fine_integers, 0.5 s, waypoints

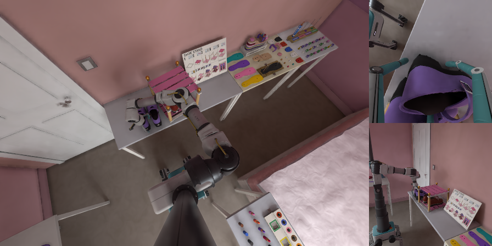R 562 78 42, 17 -10 -98, 99 1 17, 109, tips 0 -74 200, 47 27 200, -47 27 200. Base. Camera 36 -28 1162, 32 -16 -93, -44 -90 0
56236,7790,4230,20860,20836,700,10864,0,-7449,19957,4673,2684,19956,-4653,2698,19999,0,0,0

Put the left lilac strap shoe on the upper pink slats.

56503,7881,3430,20873,20677,746,9690,0,-6649,19957,3923,2284,19956,-4003,2298,19999,3,-48,0
